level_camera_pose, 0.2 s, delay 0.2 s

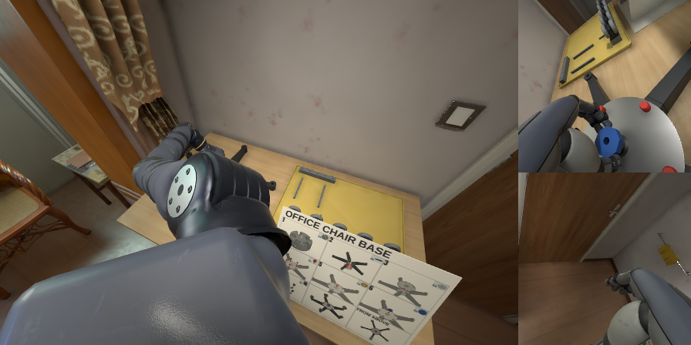R 489 238 -245, 0 100 0, 95 0 32, 96, tips 15 -12 123, 21 106 124, 4 106 125, -13 107 122, -28 104 102. L -190 649 592, -1 100 0, -98 -1 19, 36, tips 16 -21 124, 24 -72 125, 7 -72 126, -10 -43 56, -22 -42 51. Base. Head 72 48. Camera 735, 0 74 67, 100 0 0
R622559189500600500595500532096t500500500i500500500m500500500r500500500l500500500 L453662398499600500402499519036t500500500i500500500m500500500r500500500l500500500 B500500500 E500500

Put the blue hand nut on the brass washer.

L452662398499600500402499519052t500511500i500490500m500489500r500501502l500501501
